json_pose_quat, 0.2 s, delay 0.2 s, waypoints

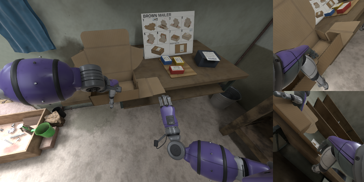R 471 -211 789, 90 -19 -39, 41 9 91, 52, tips 15 13 124, 21 80 125, 4 81 125, -13 81 122. L 523 28 840, -5 2 -100, -94 33 6, 96, tips 15 9 124, 21 -102 126, 4 -103 125, -12 -103 122. Base. Camera 180 -15 1246, 66 -13 -74, -19 -98 0
{"right": {"position": [0.471, -0.211, 0.789], "rotation": [0.459, 0.598, 0.580, 0.310], "gripper": 0.052, "thumb": [0.015, 0.013, 0.124], "index": [0.021, 0.080, 0.125], "middle": [0.004, 0.081, 0.125], "ring": [-0.013, 0.081, 0.122]}, "left": {"position": [0.523, 0.028, 0.840], "rotation": [0.016, 0.578, -0.816, -0.024], "gripper": 0.096, "thumb": [0.015, 0.009, 0.124], "index": [0.021, -0.102, 0.126], "middle": [0.004, -0.103, 0.125], "ring": [-0.012, -0.103, 0.122]}, "base": [0.000, 0.000, 0.000]}

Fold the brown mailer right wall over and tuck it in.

{"right": {"position": [0.506, -0.220, 0.757], "rotation": [0.495, 0.572, 0.596, 0.271], "gripper": 0.053, "thumb": [0.015, 0.012, 0.124], "ring": [-0.013, 0.082, 0.122]}, "left": {"position": [0.522, 0.030, 0.829], "rotation": [0.031, 0.577, -0.815, -0.042], "gripper": 0.095, "index": [0.021, -0.104, 0.125], "middle": [0.004, -0.112, 0.125], "ring": [-0.012, -0.104, 0.122]}}
